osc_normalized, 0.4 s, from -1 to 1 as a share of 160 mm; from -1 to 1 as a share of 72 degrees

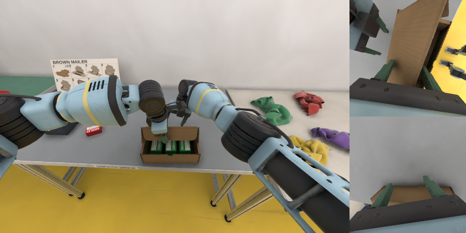R 661 2 59, -4 31 -95, 3 -95 -31, 80. L 531 38 131, 23 -13 -97, -97 -6 -22, 70. Base. Head 0 42. Camera 197 0 517, 74 0 -67, 0 -100 0

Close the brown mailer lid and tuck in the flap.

[0.000, 0.000, 0.000, 0.000, 0.000, 0.000, -0.46, -0.028, -0.005, -0.109, 0.000, -0.047, 0.009, -0.20, 0.000, 0.000, 0.000, 0.000, 0.000]
